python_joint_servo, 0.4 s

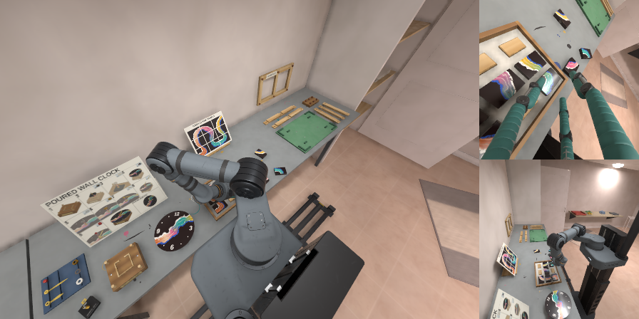R joints 34 -69 81 132 100 -46 148, 354 -201 98, 2 -75 -66, 2 -66 75, 62. Torso joints 969. Base. Head -41 52. Camera -3 119 946, 47 -41 -78, -65 -76 0
arm.servo_j([0.592, -1.199, 1.414, 2.305, 1.752, -0.795, 2.587])
arm.gripper.move(0.062)
torso.move(0.969)
base.move(0.000, 0.000, 0.000)
head.move(-0.714, 0.901)

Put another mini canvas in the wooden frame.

arm.servo_j([0.950, -1.208, 1.426, 2.318, 1.515, -1.045, 2.638])
head.move(-0.711, 0.901)
